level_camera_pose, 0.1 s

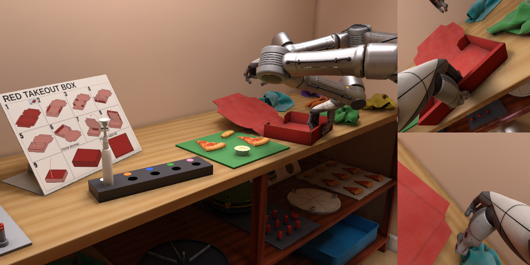R 273 329 1844, 0 99 11, -83 -6 55, 29, tips 15 19 122, 16 82 123, 6 47 81, -11 44 72. L 486 456 1478, 0 100 0, 68 0 -73, 3, tips 18 -44 132, 23 -64 135, 6 -62 134, -11 -60 130. Base. Camera 1360, 0 30 96, 100 0 0
R568582711500599511417494555029t500500500i500500500m500500500r500500500 L622614619500600500568500427003t500500500i500500500m500500500r500500500 B500500500

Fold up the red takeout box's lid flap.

Rt500501501m500500499 L622615620500600500568500426000t503470484i499522491m499507497r500503499
